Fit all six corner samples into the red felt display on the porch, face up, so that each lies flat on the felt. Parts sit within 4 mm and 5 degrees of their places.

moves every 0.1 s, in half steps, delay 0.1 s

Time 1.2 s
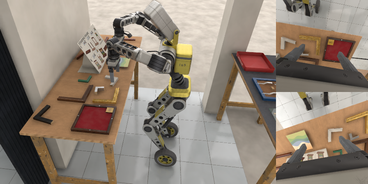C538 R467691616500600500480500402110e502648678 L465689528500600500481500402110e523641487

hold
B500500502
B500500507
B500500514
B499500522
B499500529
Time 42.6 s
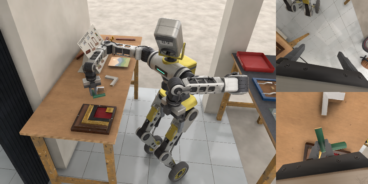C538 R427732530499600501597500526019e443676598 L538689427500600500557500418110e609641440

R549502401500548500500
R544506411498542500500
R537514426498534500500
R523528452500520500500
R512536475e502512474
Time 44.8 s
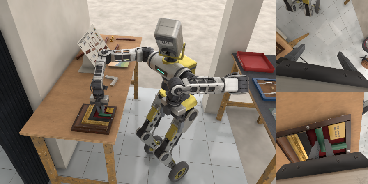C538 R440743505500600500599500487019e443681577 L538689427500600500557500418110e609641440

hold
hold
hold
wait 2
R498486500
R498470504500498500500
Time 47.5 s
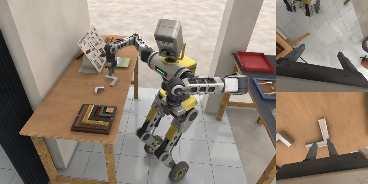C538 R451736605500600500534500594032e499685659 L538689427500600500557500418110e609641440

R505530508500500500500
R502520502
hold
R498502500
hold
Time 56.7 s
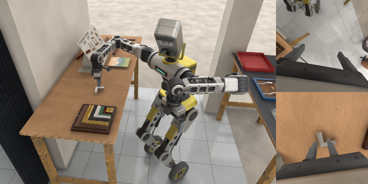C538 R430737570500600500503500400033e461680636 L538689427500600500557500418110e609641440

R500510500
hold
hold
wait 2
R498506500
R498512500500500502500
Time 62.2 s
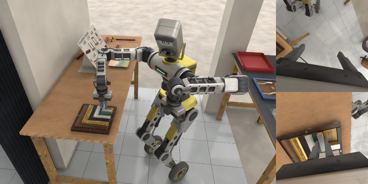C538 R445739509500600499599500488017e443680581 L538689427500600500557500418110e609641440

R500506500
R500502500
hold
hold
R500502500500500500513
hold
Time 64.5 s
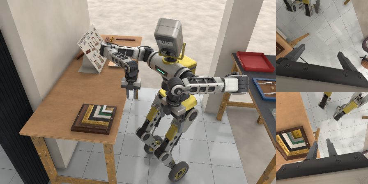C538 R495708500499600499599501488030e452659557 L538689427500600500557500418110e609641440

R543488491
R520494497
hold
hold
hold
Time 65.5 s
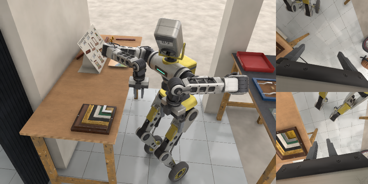C538 R501706499500600499599500488030e455657554 L538689427500600500557500418110e609641440

hold
hold
hold
hold
hold
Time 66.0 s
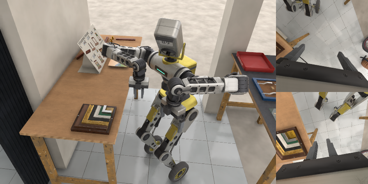C538 R501706499500600499599500488030e455657554 L538689427500600500557500418110e609641440

done
